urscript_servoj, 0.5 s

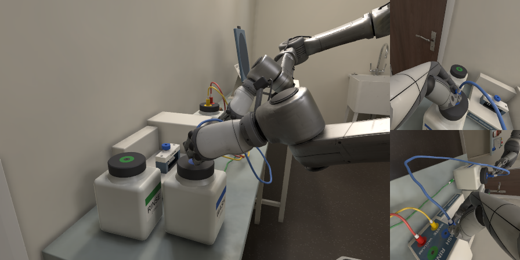R joints 66 28 -84 99 30 -57 -3, 668 53 169, 62 -27 -74, 7 95 -29, 3, tips 16 36 134, 18 61 134, 7 49 67, -11 47 59. L joints 26 73 -54 106 0 -28 146, 674 364 216, 47 -61 -64, -79 -61 1, 2, tips 17 -39 134, 17 -64 136, 7 -49 67, -11 -47 60. Torso joints 837. Base. Camera 529 874 452, 26 -91 -33, -96 -28 0
servoj([1.1584, 0.4835, -1.4680, 1.7266, 0.5301, -0.9866, -0.0560]) # right
rq_move(248) # right
set_thumb([0.016, 0.036, 0.134]) # right
set_index([0.018, 0.061, 0.134]) # right
set_middle([0.007, 0.049, 0.067]) # right
set_ring([-0.011, 0.047, 0.059]) # right
servoj([0.4473, 1.2779, -0.9505, 1.8470, -0.0062, -0.4895, 2.5396]) # left
rq_move(251) # left
set_thumb([0.017, -0.039, 0.134]) # left
set_index([0.017, -0.064, 0.136]) # left
set_middle([0.007, -0.049, 0.067]) # left
set_ring([-0.011, -0.047, 0.060]) # left
set_torso([0.837])
set_base([0.000, 0.000, 0.0000])

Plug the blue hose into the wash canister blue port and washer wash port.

servoj([1.1644, 0.4876, -1.4638, 1.7458, 0.5313, -0.9980, -0.0534]) # right
rq_move(255) # right
set_thumb([0.017, 0.054, 0.128]) # right
set_index([0.019, 0.047, 0.129]) # right
set_middle([0.007, 0.049, 0.066]) # right
servoj([0.4458, 1.2742, -0.9535, 1.8433, -0.0058, -0.4909, 2.5388]) # left
rq_move(255) # left
set_thumb([0.024, -0.077, 0.115]) # left
set_index([0.025, -0.024, 0.113]) # left
set_middle([0.007, -0.049, 0.068]) # left
set_base([0.000, 0.000, 0.0001])
